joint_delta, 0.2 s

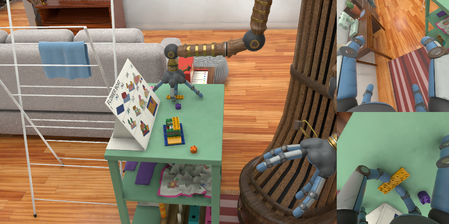R joints 24 2 9 86 -1 -88 -89, 465 -503 762, 0 0 -100, 56 83 0, 27, tips 0 -23 163, 146 0 158, 0 23 163, -146 0 158. L joints 20 3 28 109 43 -90 36, 589 492 1042, 71 -27 -65, -29 -95 8, 195, tips 0 110 179, 110 0 179, 0 -110 179, -110 0 179. Torso joints 566. Base. Camera 1195 1073 1869, -33 -75 -57, -90 44 -7

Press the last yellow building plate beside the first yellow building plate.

R500499500506500495500484t500503499i492500506m500496498r508500506 B500500500
